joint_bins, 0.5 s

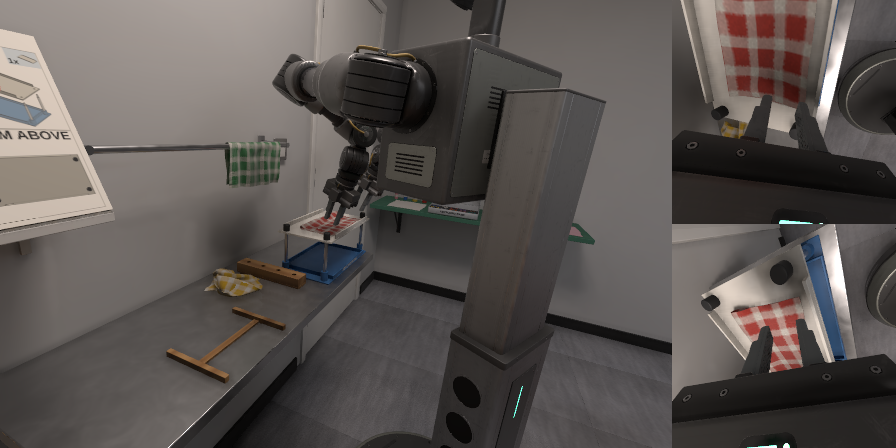R joints 99 27 -122 108 -45 -16 57, 558 -152 211, 32 21 -93, -89 -28 -37, 30. L joints 100 -5 -120 113 -70 -18 134, 457 44 205, 33 7 -94, -90 -29 -33, 30. Torso joints 868. Base. Camera -382 667 487, 76 -58 -28, -59 -81 7

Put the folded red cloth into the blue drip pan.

125 127 134 137 119 117 196 89 130 130 129 93 142 161 33 89 129 128 128 128
